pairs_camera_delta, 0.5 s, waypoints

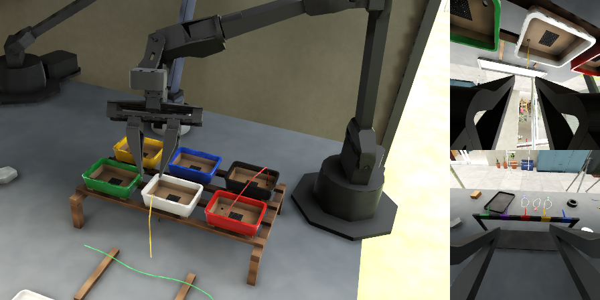R -688 -252 933, -29 87 -41, -96 -25 14, 66. L -117 31 658, -6 99 -15, 100 7 1, 27. Camera 542, 8 -84 -54

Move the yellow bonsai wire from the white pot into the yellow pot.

R: position x=+0 y=+0 z=+0 rotation rx=+0.1 ry=-0.1 rz=+0.0 | L: position x=-2 y=+35 z=+5 rotation rx=-0.2 ry=-1.7 rz=-0.1
